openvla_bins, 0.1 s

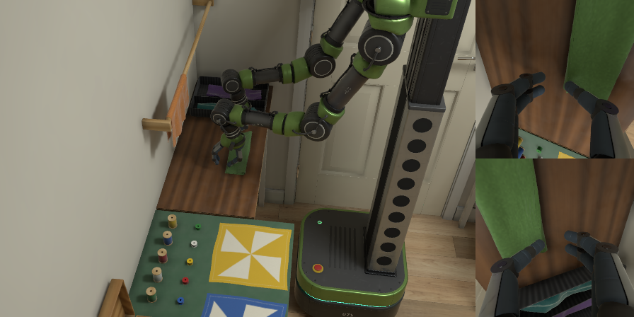R -28 -119 2297, -31 67 67, -94 -31 -12, 30, tips 0 -24 145, 12 23 147, -12 23 146. L -53 11 2153, -31 67 67, 94 32 11, 30, tips 0 24 145, 12 -23 147, -12 -23 147. Base. Camera 1506, 0 -74 -68

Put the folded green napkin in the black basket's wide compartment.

127 123 124 128 128 128 63 128 128 128 128 128 128 128 128 128 127 124 123 128 128 128 62 128 128 128 128 128 128 128 128 128 128 128 128
